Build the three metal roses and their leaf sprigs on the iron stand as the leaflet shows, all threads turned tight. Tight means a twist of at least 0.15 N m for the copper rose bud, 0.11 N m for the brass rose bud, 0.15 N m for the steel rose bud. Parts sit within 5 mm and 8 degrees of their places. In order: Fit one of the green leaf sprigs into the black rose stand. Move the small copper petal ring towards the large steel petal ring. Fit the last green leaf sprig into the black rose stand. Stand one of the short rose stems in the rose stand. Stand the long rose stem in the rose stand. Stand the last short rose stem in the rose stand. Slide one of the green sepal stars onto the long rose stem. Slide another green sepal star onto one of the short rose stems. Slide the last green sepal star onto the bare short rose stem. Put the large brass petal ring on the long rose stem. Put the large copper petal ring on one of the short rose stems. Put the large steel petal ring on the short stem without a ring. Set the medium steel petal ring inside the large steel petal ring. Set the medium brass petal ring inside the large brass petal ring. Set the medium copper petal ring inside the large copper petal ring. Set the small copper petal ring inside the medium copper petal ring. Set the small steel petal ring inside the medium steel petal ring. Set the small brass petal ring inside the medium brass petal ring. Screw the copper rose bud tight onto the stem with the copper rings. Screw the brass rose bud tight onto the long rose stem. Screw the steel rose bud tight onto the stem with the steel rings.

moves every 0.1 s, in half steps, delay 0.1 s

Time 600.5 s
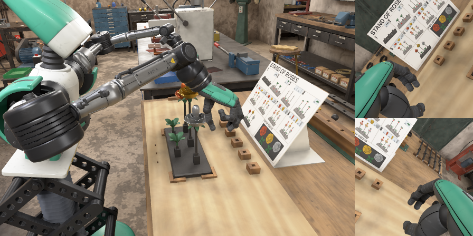C526 R526590414500600499599500513030t515524624i524569626m506569625r490540566l479539560e443552348 L510596556501600499404501529030t515476624i523431625m506431625r490460566l479461560e408563588

R514520467500462498500
R514518467500462498500
R516520466500462500500
R516520466500462500500
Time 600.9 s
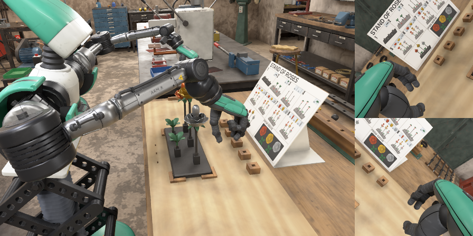C526 R529594407500600499592500540030t515524624i524569626m506569625r490540566l479539560e441558345 L510595556501600499404501529030t515476624i523431625m506431625r490460566l479461560e408563588

R513518469500466500500
R508510481500478498500
hold
hold
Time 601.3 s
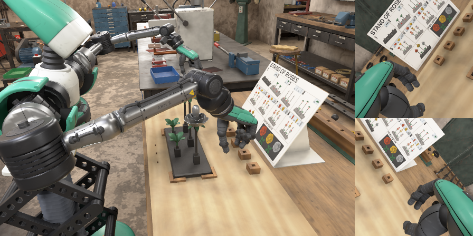C526 R531597403501600499584500555030t515524624i524569626m506569625r490540566l479539560e440560344 L510596556501600499404501529030t515476624i523431625m506431625r490460566l479461560e408563588

R498498502500500500500
hold
hold
hold
